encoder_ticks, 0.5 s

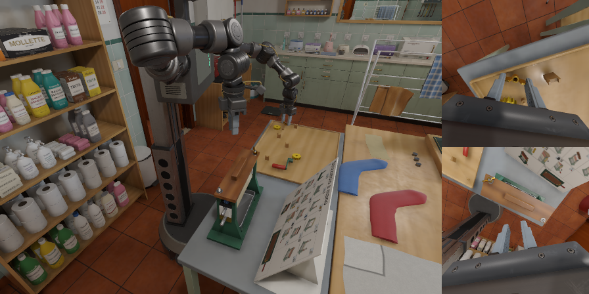R joints 143 62 -128 139 -80 23 -47, 349 -391 1230, 0 0 -100, 48 -88 0, 24. L joints 76 37 -119 65 -51 4 -10, 554 405 868, 0 0 -100, 73 -69 0, 41. Torso joints 904. Base. Camera 481 -1069 1614, -21 81 -55, 97 24 -3
3673,2754,594,3634,1138,2304,1508,24,2910,2466,695,2790,1467,2095,1929,41,904,0,0,2048

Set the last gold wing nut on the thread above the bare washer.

3675,2756,594,3635,1137,2305,1508,24,2963,2491,713,2868,1412,2077,1982,31,904,0,0,2048
